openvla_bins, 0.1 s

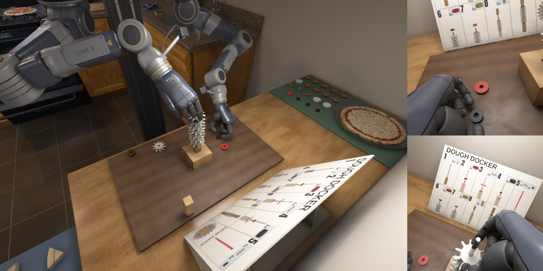R -23 -66 531, 30 50 81, 55 61 -57, 19, tips 15 21 125, 15 67 126, 7 44 66, -10 42 59, -21 40 54. L 62 0 771, -29 85 45, -74 -49 46, 20, tips 17 -23 106, 17 -71 108, 7 -44 74, -10 -40 66, -22 -39 60. Base. Camera 584, 2 -69 -72

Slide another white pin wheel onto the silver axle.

128 127 126 128 128 128 64 128 127 128 128 129 128 128 128 128 128 128 128 128 128 128 128 129 128 128 128 128 52 128 128 128 128 128 128 128 128 128 128 128 128 128 128 128 128 128 128
